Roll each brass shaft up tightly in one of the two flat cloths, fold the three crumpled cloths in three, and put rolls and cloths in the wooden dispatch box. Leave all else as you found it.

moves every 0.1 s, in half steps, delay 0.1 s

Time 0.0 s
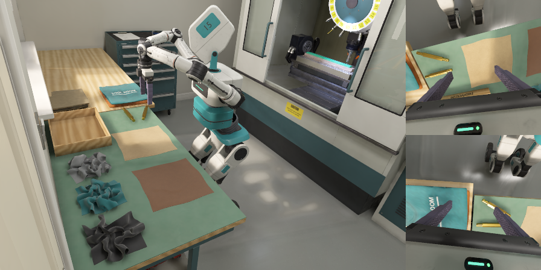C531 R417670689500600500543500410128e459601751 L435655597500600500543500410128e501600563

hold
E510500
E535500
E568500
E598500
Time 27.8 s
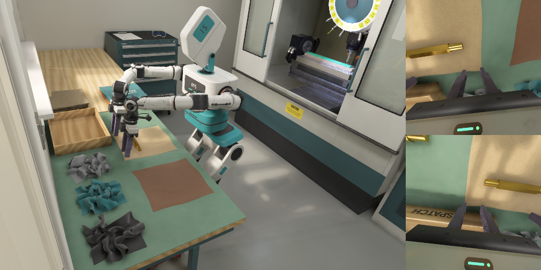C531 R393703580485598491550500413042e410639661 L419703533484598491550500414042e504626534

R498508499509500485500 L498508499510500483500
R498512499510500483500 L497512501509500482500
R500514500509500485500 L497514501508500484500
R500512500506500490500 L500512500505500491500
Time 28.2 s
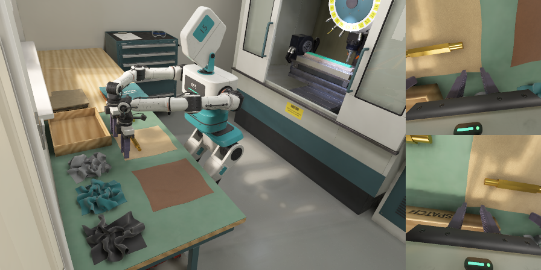C531 R392705580496600498550500413042e413641654 L419705533496600497550500414042e496631540

R500510500 L500510500
R500508500 L500508500500500500500
R500508500 L500508500
R500506500 L498506499
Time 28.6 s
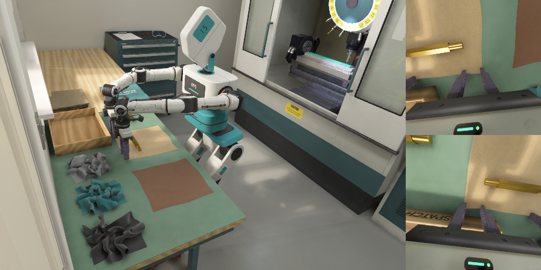C531 R392707580501600500550500413042e415642651 L419707533500600500550500414042e493634543

hold
R499502502 L500502500
hold
hold
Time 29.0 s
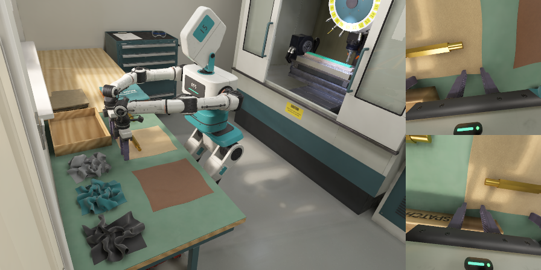C531 R392708580500600500550500413042e414642651 L419708533500600500550500414042e493635543

R500502500500500500497 L500502500500500500497
hold
R500502500500500500497 L499502502500500500497
R500502500500500500497
hold
R501502498500500500497
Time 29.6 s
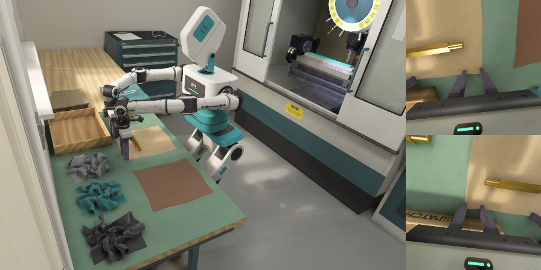C531 R392708580500600500550500413039e414642651 L419708533500600500550500414039e493635543

hold
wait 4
R498502499500500500503
hold
hold
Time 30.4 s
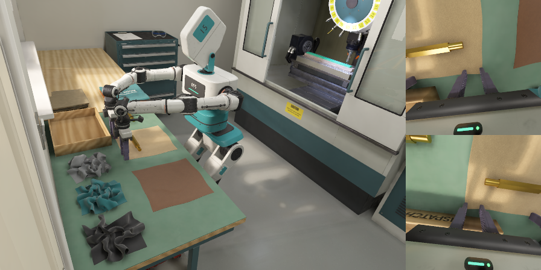C531 R392708580500600500550500413036e414642651 L419708533500600500550500414039e493635543

hold
hold
R500502500
hold
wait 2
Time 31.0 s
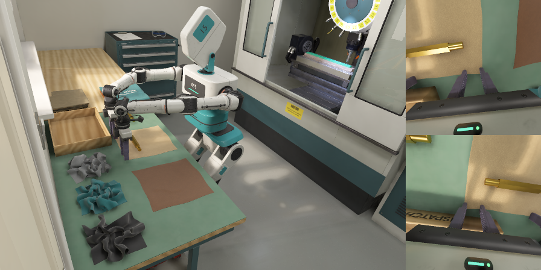C531 R392708580500600500550500413039e414642651 L419708533500600500550500414039e493635543

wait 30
R500502500500500500496 L500502500500500500496
R501502498 L499502502
hold
hold
hold
hold
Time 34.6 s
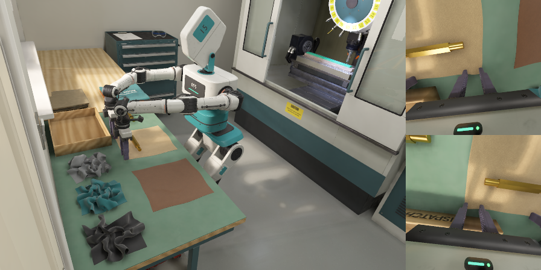C531 R392708580500600500550500413035e414642651 L418708533500600500550500414035e493635543

R501502498500500500496 L498502499500500500496
hold
hold
hold
R501502498498500499496 L500502500500500500496
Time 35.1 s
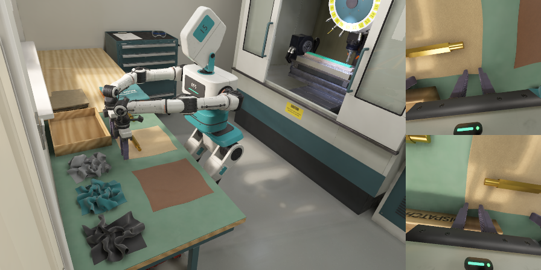C531 R393708579500600500550500413031e415642651 L418708533500600500550500414031e493635543

L499502502
hold
hold
R499502497500498500497 L500502500500500500497
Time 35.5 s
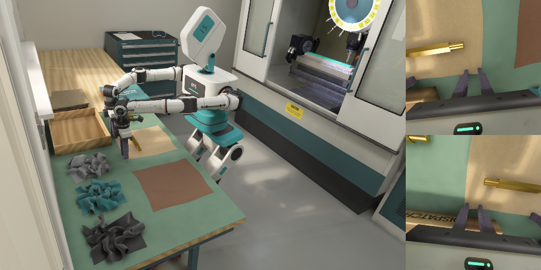C531 R393708579500600500550500413027e414642651 L418708533500600500550500414027e492635543

L499502502
R501502498500500500500
hold
hold
R499502497500500500496 L497502501500500500496
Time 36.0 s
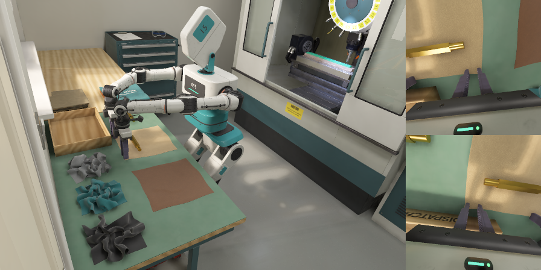C531 R393708579500600500550500413025e415642651 L418708533500600500550500414024e492635543

R500502496500500500492 L497504501500500500492
hold
R501504498 L500504500
R501504498500500500497 L500504500500500500497
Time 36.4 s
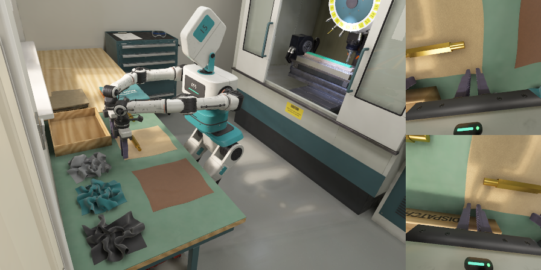C531 R393708579500600500550500414017e415642650 L418708534500600500550500414017e492635544

hold
L500504500
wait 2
R501502498 L498502499
R501498498 L498500499
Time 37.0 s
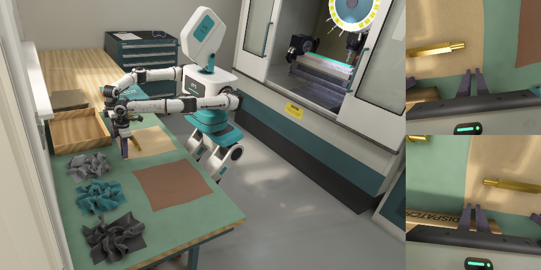C531 R393708579500600500550500414014e415642650 L418708534500600500550500414014e492635544

R500494500 L500494500
R499490502498500499510 L501490498502500501510
R494488506 L502488492
R491490511497500498527 L504492489503500502527
